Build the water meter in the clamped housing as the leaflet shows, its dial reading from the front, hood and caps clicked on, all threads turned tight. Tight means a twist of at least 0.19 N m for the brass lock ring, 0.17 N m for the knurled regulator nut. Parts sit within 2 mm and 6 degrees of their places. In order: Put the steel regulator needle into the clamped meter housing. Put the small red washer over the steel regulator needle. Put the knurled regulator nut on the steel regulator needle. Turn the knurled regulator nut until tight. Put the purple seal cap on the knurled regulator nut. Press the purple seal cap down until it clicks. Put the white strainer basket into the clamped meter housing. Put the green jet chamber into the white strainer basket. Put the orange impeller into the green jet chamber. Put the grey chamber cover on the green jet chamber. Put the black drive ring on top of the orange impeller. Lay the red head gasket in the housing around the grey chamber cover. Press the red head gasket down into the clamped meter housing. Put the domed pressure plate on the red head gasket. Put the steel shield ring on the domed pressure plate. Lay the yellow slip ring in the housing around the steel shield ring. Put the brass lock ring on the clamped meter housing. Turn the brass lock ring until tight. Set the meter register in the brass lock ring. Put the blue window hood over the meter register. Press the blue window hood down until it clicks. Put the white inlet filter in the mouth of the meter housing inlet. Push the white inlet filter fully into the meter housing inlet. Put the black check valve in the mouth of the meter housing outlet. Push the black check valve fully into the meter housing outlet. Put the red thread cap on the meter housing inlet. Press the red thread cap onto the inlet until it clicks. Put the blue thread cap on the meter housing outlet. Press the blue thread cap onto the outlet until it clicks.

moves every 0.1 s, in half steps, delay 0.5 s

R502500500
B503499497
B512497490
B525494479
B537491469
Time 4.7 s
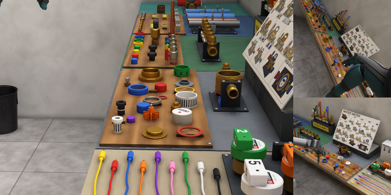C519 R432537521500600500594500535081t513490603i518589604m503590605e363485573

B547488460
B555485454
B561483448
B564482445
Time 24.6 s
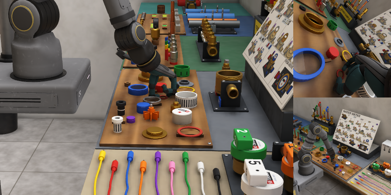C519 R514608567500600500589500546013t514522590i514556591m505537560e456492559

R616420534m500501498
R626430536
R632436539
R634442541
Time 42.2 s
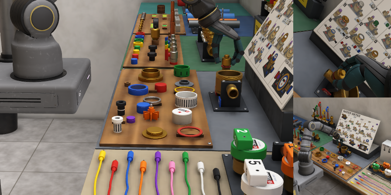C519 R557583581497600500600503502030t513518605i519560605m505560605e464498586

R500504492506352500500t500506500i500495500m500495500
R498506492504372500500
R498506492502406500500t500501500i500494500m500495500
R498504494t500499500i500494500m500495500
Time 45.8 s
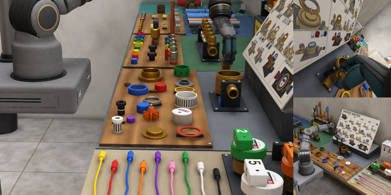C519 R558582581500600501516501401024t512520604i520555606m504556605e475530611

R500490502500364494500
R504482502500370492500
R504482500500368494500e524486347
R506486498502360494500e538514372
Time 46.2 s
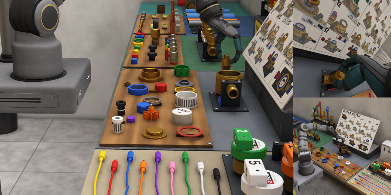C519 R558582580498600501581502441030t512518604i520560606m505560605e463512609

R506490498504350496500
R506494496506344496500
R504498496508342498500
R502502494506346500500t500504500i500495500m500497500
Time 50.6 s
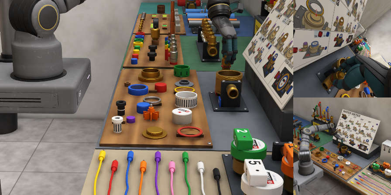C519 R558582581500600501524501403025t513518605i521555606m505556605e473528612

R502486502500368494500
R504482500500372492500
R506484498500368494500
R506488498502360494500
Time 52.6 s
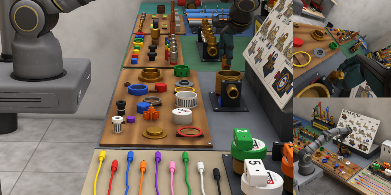C519 R558583581500600500491500600020t512521604i520554605m505553605e487522559

R496490498498654500500
R498490498500648498500t504517495m499491496
R498492498500638498500
R500492498500628496500e466508655
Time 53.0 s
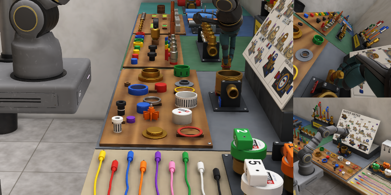C519 R558583581500600500545500589018t512523604i520553605m506553605e478509559

R500494498500628496500e475542683
R500494498498638496500
R502490500496646496500
R504490502492654498500t501514495i497489496
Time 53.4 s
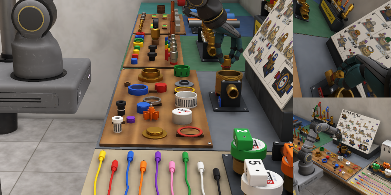C519 R558583581498600499595502530017t512524604i521554605m505554605e467497570

R504492502492656498500
R504496502492656498500
R500498502494644498500t501518495i499492498m500493498
R500500502494624500500t502516495i499494498m500494497
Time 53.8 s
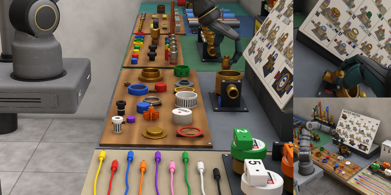C519 R557583580497600503592503462017t514524604i521554605m505553605e463501594

R498500500496590502500t502507498i499498499m500497498
R498500500498554502500t502499500i499500500m500499499
R498498500500506502500t502498501i500501500m500500499
R500496500500462502500t502498500i500501500m500501500
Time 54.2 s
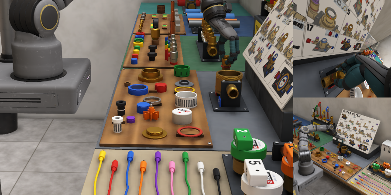C519 R558583580500600502535502407017t511522604i520552604m504552605e468521613

R500494502500418500500t501498500i500502500m500502500
R500494500500384500500t501497500i500503500m500503500
R498494500500360500500
R496496498498348500500
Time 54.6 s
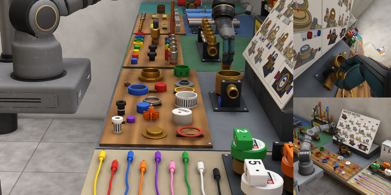C519 R558583580500600500489500401020t510521604i520553605m504554605e479533608

R494498498498344500500i500502500m500503500
R494500498500344500500t501500500i500502500m501503500
R496498500500352498500i500502500
R500492502500364496500t500501500i500502500
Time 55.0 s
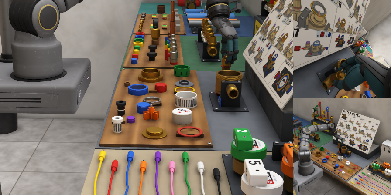C519 R558582581500600501529501404025t512519604i520556605m504557605e472527612

R504484502500374492500
R504482500500374494500e518482345
R504486496502368494500e531508367
R506490496504358496500e546532388
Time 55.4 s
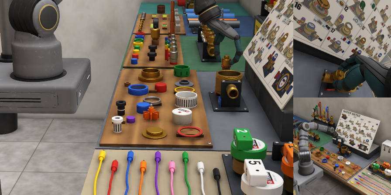C519 R557583580497600501589503455029t512518604i520558605m505559605e463507604

R506494496506350496500
R506498496506346498500
R504500496506344498500t500501500
R500504494506356500500t500505500i500496500m500496500
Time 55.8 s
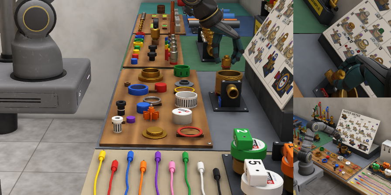C519 R557583581497600498598503522029t512518604i520560605m505560605e465496577

R498506492504374500500t500502500
R498506492504410502500t500501500i500496500m500496500
Rt500499500i500496500m500496500
R498504496500476502500i500496500m500496500
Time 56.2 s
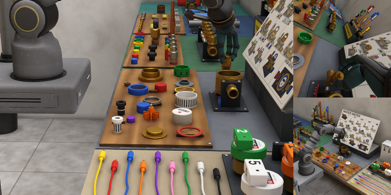C519 R558582581500600498554502584029t512519604i520560605m505560605e473502562

Ri500496500m500496500
Rt500504500i500499500m500499500
R498500496t501511498i499497499m500497499
R498500496500502500500t501517495i499494497m500494497
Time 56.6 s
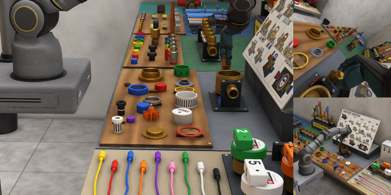C519 R558583581501600500493500600024t513520605i520556605m505556605e485519558

R498498498500520500500t501518494i499492497m500492496
R500496498500548500500t501516495
R500494500500584500500t501517495i499490498m500490497
R500492500500618500500t502515496i498491498m499491497
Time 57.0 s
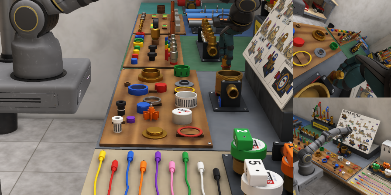C519 R558583581500600500486500599021t513521605i520554605m505554605e487523559

R498492500500640500500t502517495
R498492498500652500500t502518494
R498490498500654500500
R498490496498654500500t503519494
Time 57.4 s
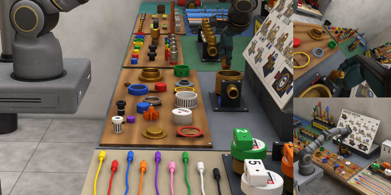C519 R558583581500600500499500600018t512524604i520554605m506554605e486520558

R498490496498646498500
R498492498500634496500e457482640
R500492498500626496500t503516495i499490497m500490496e468510661
R500494498498630496500
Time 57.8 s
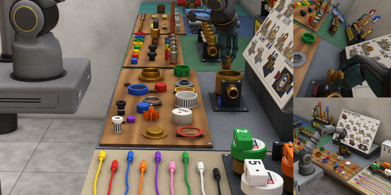C519 R558583581499600500565501576018t512523604i520553605m504553605e474504560

R502492498496640498500
R502490500494650498500
R502490502492654496500
R504492502492656496500
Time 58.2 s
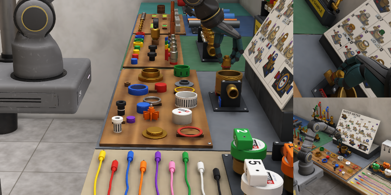C519 R557583581498600500599502510017t512525604i520554606m504554605e465496575

R502496502492656498500t500516495i498491497m501494497
R502500502494640500500t501518494i498491497m501493497
R500502500496620500500t502515496i498493498m500494498
R498502500496584502500t503505499i499498499m499497499
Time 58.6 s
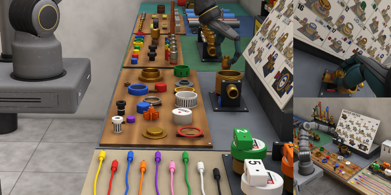C519 R557583580498600503581504441017t514524604i521554605m504552605e463505602

R498500500498546502500t503499500i500501500m499499499
R498498500500498502500t503498500i500501500m500500499
R500496500500454500500t502498500i500502500m500501500
R500494500500410500500t501498500i500503500m500502500
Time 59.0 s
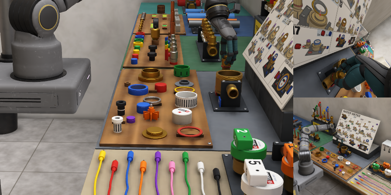C519 R558583580500600501515501401017t510523604i520552605m505553605e472526612

R500494500500378500500t500496500i500506500m500505500e412414542
R498494500500356500500t501498500m501505500
R496496498498348500500
R494498496498344500500
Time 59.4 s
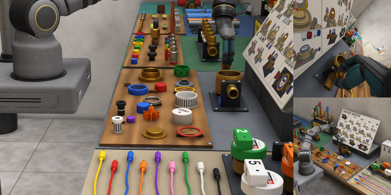C519 R558583580500600500492500400021t511521604i520554605m504554605e479533607

R494500498500344500500
R496496500500352498500
R500490502500364496500
R504484502500372492500e511460328
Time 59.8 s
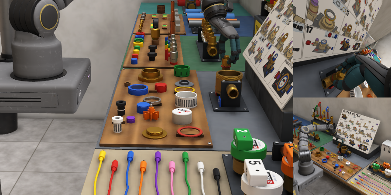C519 R558582581500600501551501414029t512518604i520560605m505560605e468521613

R506484500500370494500e522490349
R506486498502364494500e534516372
R506490496504354496500
R506494496506348496500
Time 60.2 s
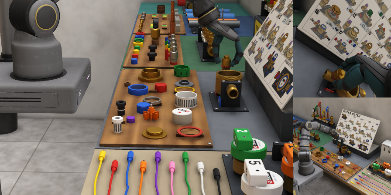C519 R557584580496600501597504477030t513518604i520560605m505560605e463501595

R504498496508344498500
R502502494506346498500t500503500i500497500m500497500
R500504492506360500500t500505500i500495500m500495500
R499506490504384500500t500501500i500495500m500495500
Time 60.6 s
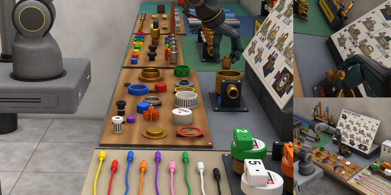C519 R557583581498600497590503544030t513518604i520560605m505561605e466497572

R498506492502422502500i500495500m500495500
Ri500495500m500495500
R498502498500484502500i500499500m500495500
R498500496500502500500t500504499i499498499m500498499
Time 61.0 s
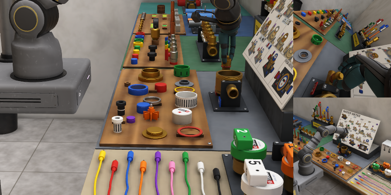C519 R558583581500600499530501595028t513519604i520559605m505559605e477507560

R498498496500530500500t500511497i499495498m500496497
R498496496500560500500t501517495i498492497m500493496
R498494498500596500500t501517495i498491497m500492496
R500492498500626500500i498491497m499491496
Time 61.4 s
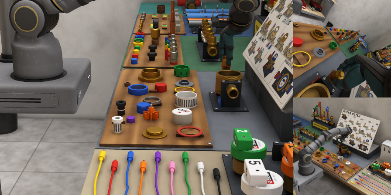C519 R558583581500600500488500599022t513520604i521554606m505554606e487522558

R500492498500644500500t503516496e412392538
R498490498500654500500t503517495m500492497
R498490496500654500500
R496490496500652500500
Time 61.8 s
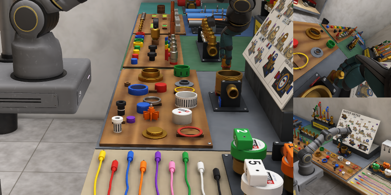C519 R558583581500600500504500600018t512523603i520553605m505553605e485519558

R496492496500642498500
R498492498500632498500
R498494498500626496500t503515496i499490497m499489496
R500494498498632498500
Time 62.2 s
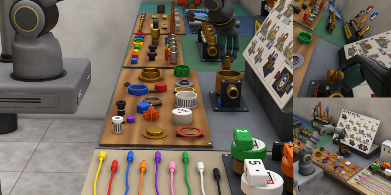C519 R558583581499600499570501571018t512522604i520552605m505553605e473503562

R502492500496642498500e488600698
R502490500494650498500
R502492502492654496500
R502494502492656496500t500516495m500493497
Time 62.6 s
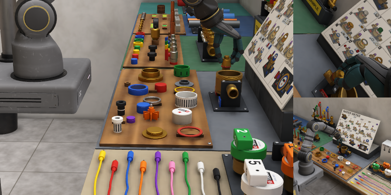C519 R558583580498600501600502504018t513524604i520554605m506554605e465496577

R502498502492652498500
R502500502494636500500
R500502502496610502500t502511497i499495499m500495498
R498502500498572502500t503502500i500499500m500498500
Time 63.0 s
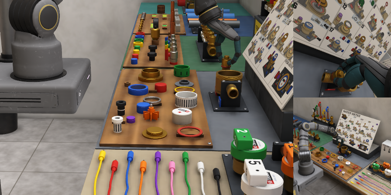C519 R557583580498600503577504436017t514523604i521553605m505552605e463507604

R498500500498532502500t503499500i500501500m500499500
R500498500500484502500t503498500i500502499m500500499
R500498500500440502500t502498500i500502500m500501499
R500494500500398500500t501498500i500503500m500502499
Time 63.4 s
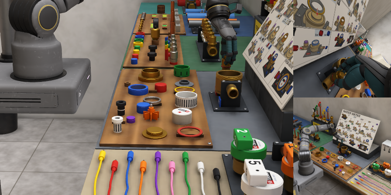C519 R558583580501600501510501401017t510523604i521552605m505553605e472527612

R498494500500370500500t500496500i500505500m500506500e408408537
R496494500500354500500t500498500m500506500
R496496498498346500500i499503500m500504500
R496498498498344500500m500501500
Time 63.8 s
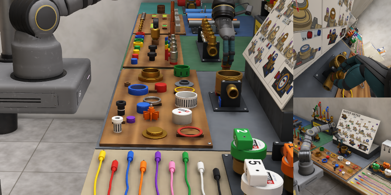C519 R558583580500600500494500400021t512521604i521554605m505554606e479533607

R496500498500346498500
R498496500500356496500m500499500
R502488500500366494500i500501500
R504482500500372494500e514464333
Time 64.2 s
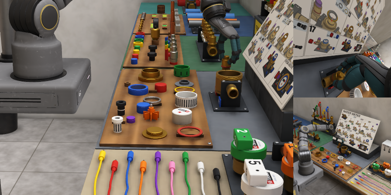C519 R558582581499600502556502417029t512518604i521559605m505560605e467520613

R504482500500368494500e525494355
R506486498502362494500e540520378
R506492498506352496500e557546397
R506496496508346496500e572570418
